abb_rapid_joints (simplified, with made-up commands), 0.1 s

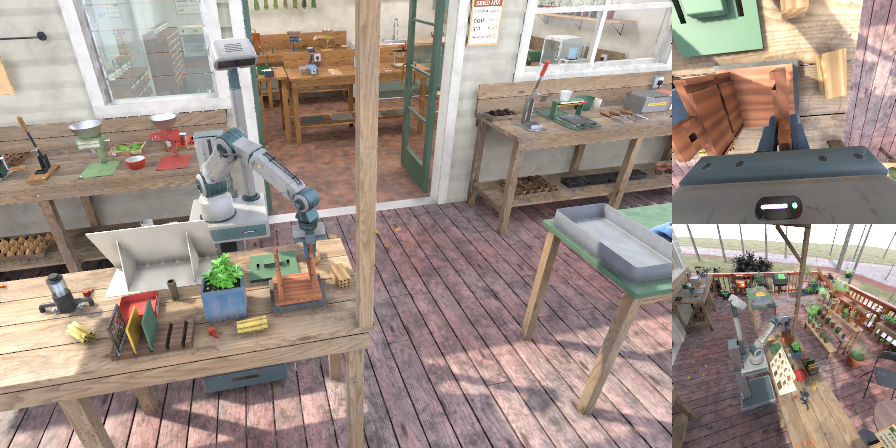R joints -24 44 19 77 -15 62 -135, 554 354 175, 0 0 -100, 0 100 0, 16. Torso joints 592. Base. Camera 1790 224 1034, -85 16 -51, 20 98 -3
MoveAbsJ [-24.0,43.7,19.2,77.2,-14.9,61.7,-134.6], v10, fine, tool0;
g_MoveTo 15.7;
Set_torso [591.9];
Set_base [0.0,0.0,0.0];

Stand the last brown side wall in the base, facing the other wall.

MoveAbsJ [-24.0,43.8,19.1,77.2,-15.0,61.6,-134.6], v10, fine, tool0;
g_MoveTo 0.0;
